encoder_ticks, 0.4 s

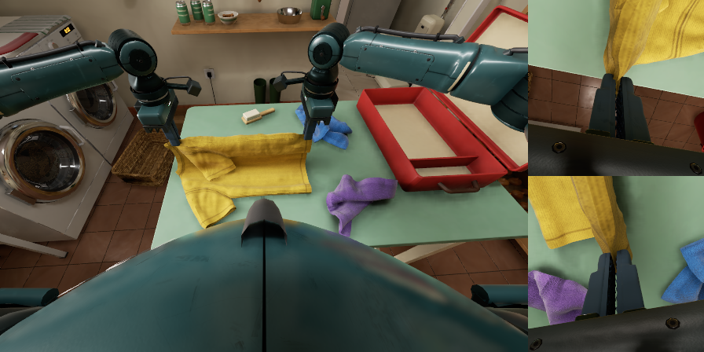R joints 91 29 -93 88 91 -87 -35, 502 -117 132, 0 1 -100, 100 6 0, 4. L joints 88 48 -90 98 88 -89 -38, 481 233 130, 0 1 -100, -100 -5 0, 4. Torso joints 378. Base. Head 0 54. Camera 102 0 496, 58 0 -81, 0 -100 0
3078,2381,987,3048,3083,1059,1652,4,3044,2595,1029,3159,3048,1033,1619,4,378,0,0,2048,2049,2667

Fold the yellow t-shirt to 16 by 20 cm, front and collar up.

3035,2326,978,2914,3054,1096,1575,4,3003,2535,1020,3029,3019,1075,1551,3,378,0,0,2048,2050,2666
